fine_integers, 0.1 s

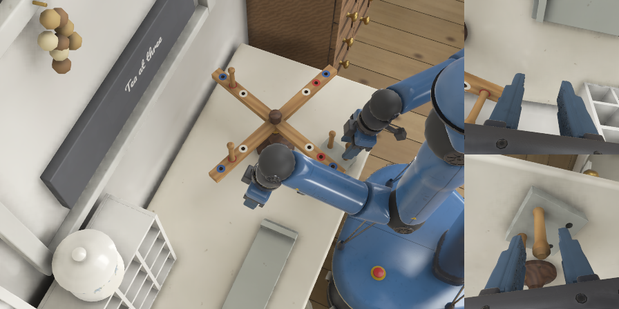R 288 11 753, 27 12 -96, -39 92 0, 40. L 431 294 898, 25 0 -97, 0 100 0, 40. Base. Camera 157 808 2239, 24 -39 -89, -90 -42 -6
28825,1131,75288,-5628,27907,894,4044,43071,29411,89762,44,28908,9,4044,0,0,0

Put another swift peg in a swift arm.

28828,1119,75177,-5630,27901,906,844,43066,29404,89761,44,28907,8,4044,-2,9,-1
